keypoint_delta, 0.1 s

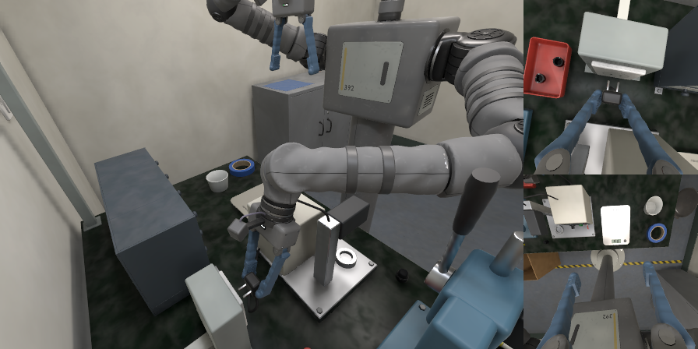R 76 114 698, 0 100 0, -68 0 74, 124. L -44 451 295, -29 93 -21, -59 0 81, 34. Camera 553, -4 54 84, 100 7 0

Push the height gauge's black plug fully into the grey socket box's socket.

R500500500 L498501500505499491494499506
